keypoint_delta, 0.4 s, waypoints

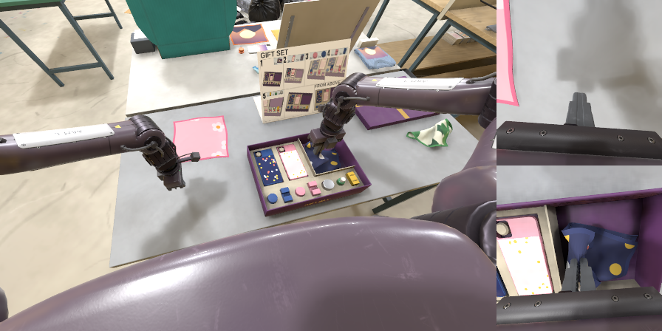R 275 617 418, 0 100 -1, 97 1 24, 3. L -248 640 286, 0 100 -1, 24 0 -97, 0. Base. Head -14 60. Camera 694, 0 87 50, 100 0 0

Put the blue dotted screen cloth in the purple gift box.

R522512505506500501497500499 L500500500500500500500500500 B500500500
